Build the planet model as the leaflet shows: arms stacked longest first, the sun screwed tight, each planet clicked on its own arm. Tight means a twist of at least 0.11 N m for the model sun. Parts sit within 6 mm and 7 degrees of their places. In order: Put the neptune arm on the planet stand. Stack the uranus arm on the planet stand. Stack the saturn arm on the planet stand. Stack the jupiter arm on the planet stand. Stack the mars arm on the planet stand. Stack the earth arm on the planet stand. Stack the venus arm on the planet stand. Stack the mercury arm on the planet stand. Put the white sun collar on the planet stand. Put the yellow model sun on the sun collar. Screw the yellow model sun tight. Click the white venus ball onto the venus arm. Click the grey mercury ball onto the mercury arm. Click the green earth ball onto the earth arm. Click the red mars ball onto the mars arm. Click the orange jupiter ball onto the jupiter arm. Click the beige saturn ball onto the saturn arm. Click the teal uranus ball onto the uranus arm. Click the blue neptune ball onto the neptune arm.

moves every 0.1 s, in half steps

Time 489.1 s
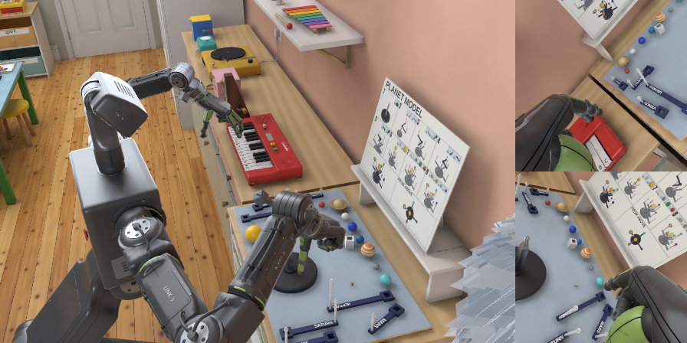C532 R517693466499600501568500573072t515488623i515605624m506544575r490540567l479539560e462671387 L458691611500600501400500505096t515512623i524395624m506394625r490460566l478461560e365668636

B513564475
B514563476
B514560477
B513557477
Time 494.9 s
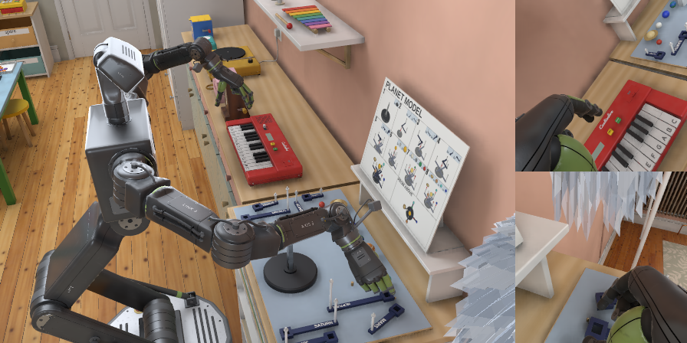C532 R567740484548587511521500402021t515521624i515572625m506543575r490540566l479539560e472684466 L467692663500600500402500521096t515512623i524395624m506394625r490460566l478461560e379669700

R497522497
R497528495500498500500
R498526498
R498522500
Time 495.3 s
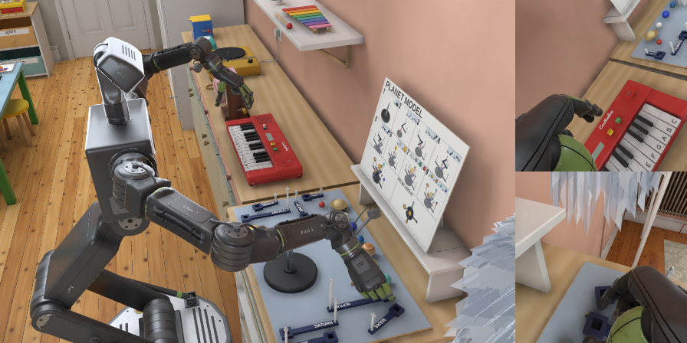C532 R566745483548587511522500402021t515521624i515572625m506543575r490540566l479539560e472686467 L467692663500600500402500521096t515512623i524395624m506394625r490460566l478461560e379669700

R498514500
R498506500
hold
R498500500
hold
Rt499499501
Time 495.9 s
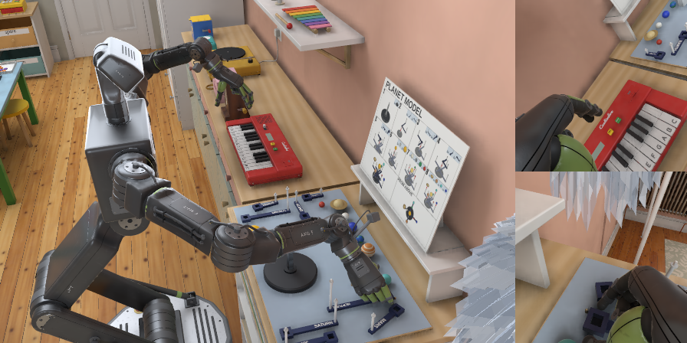C532 R566747483548587511522500403021t516521624i515572625m506543575r490540566l479539560e472687467 L467692663500600500402500521096t515512623i524395624m506394625r490460566l478461560e379669700

Rt499504501i500496500
hold
R498502500498498500500t500505500i500495500
R500502498498500500500t500507499i500495500
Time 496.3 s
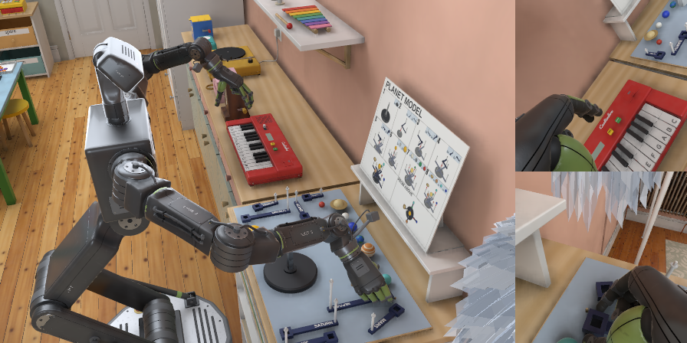C532 R566747483548587512523500403017t516524625i515568625m506543575r490540566l479539560e472687467 L466692663500600500402500521096t515512623i524395624m506394625r490460566l478461560e379669700

Rt500507499i500495500
R499502496500502500500i500495500
Rt500507499i501494499m500500499
Rt501519494i503483494m500500497r500500497l500500498
Rt502532488i505472488l501500497
